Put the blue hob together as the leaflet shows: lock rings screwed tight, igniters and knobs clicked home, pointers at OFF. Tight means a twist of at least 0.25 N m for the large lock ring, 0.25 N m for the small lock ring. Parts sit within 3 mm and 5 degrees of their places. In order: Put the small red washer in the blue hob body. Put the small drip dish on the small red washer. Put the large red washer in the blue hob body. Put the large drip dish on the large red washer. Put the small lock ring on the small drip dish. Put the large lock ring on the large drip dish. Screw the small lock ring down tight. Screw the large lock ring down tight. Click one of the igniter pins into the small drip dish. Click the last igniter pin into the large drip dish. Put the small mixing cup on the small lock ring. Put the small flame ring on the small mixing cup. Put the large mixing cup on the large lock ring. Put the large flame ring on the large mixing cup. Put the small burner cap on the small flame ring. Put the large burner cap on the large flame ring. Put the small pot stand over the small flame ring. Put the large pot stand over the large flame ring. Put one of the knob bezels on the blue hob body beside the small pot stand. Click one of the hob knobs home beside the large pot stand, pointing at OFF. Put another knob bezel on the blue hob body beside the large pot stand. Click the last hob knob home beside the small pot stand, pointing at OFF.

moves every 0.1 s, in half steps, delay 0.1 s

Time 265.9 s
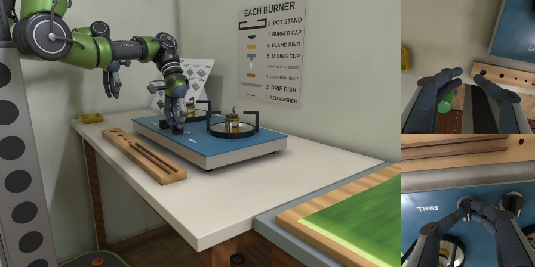C516 R481555474500600500446500584007t500488645i512511646m488511646e411492428 L415540541501600500562500421020t500519645i512482647m488482647e328491515

R500492500
R500488500
R500500500
hold
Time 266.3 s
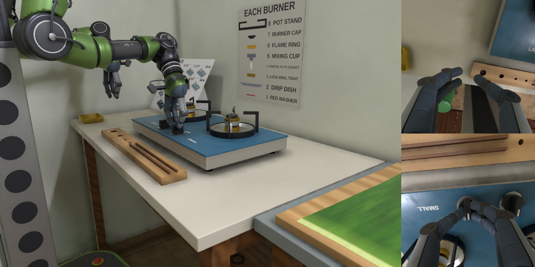C516 R481555474500600500446500584007t500488645i512512646m488512646e411492428 L416540541500600500562500421020t500519645i512482647m488482647e328491515

hold
hold
hold
hold
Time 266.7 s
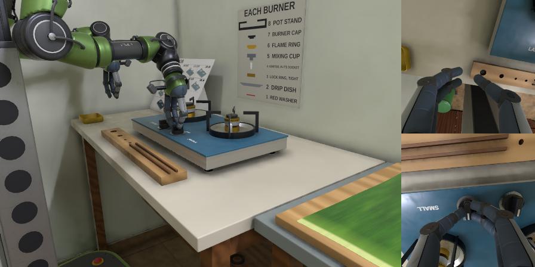C516 R481555474500600500446500584007t500488645i512511646m488511646e411492428 L416540541500600500562500421020t500519645i512482647m488482647e329491515

Rt500513494
R500498500t500506497i500494498m500494498
Rt500499500i500501500m500501500
R500496500t500499500i500502500m500502500
R500492500t500498500i500503500m500503500
R500476500t500497500i500504500m500504500
R501458496t500496500
R511436484t500497500i500503500m500503500
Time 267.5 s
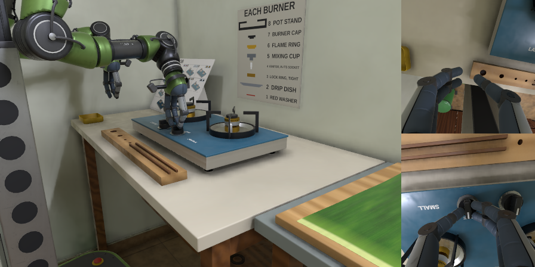C516 R481554474500600500446500584013t500484645i512515647m488515647e411492428 L416540541500600500562500421020t500519645i512482647m488482647e328491515

R526426467498502502500
R548426438498510502500
R563436409498520500500
R566454384500532500500
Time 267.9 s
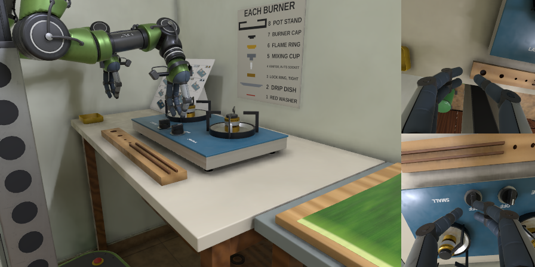C516 R484544471500600500447500585019t500482645i512517647m488518647e409492430 L416540541500600500562500421020t500519645i512482647m488482647e328491515

R561468367500542500500
R547482357500552498500
R529490350498556498500
R508496346498554498500
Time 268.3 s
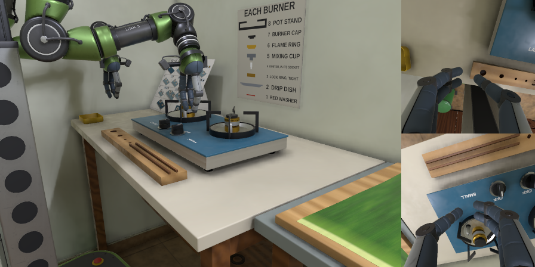C516 R494538452499600501465499594019t500481645i512518647m488518647e407493440 L416540541500600500562500421020t500519645i512482647m488482647e328491515

R490500347498548500500
R477500362498538500500
R468502382498526500500
R472506414498516498500
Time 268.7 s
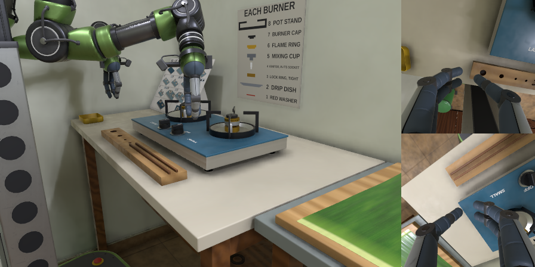C516 R494537429500600501490499600019t500481645i512518647m488518647e408493449 L416540541500600500562500421020t500519645i512482647m488482647e328491515

R477512441
hold
hold
R497502494498500500500
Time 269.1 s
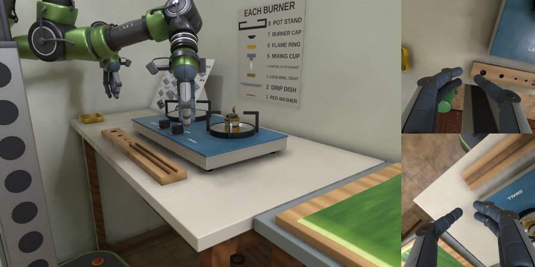C516 R491538418500600501497499600019t500481645i512518647m488518647e407493454 L416540541500600500562500421020t500519645i512482647m488482647e328491515

hold
hold
hold
hold
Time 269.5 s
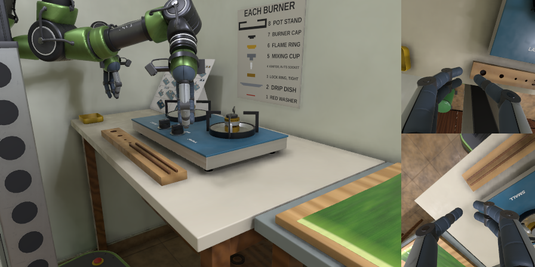C516 R490539417500600500497500600019t500481645i512518647m488518647e407493454 L416540541500600500562500421020t500519645i512482647m488482647e328491515

hold
hold
hold
hold
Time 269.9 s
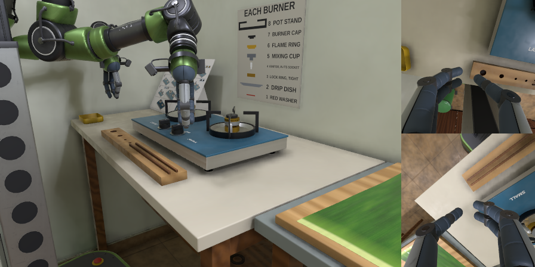C516 R490539417500600500497500600019t500481645i512518647m488518647e407493454 L416540541500600500562500421020t500519645i512482647m488482647e328491515

hold
hold
hold
hold
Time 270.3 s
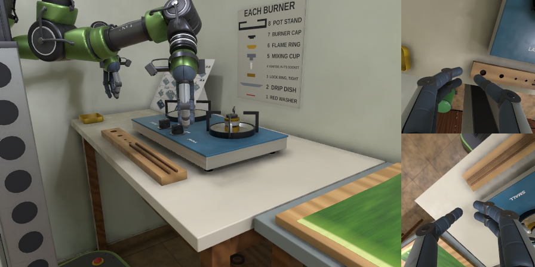C516 R490539417500600500497500600019t500481645i512518647m488518647e407493454 L416540541500600500562500421020t500519645i512482647m488482647e328491515

done
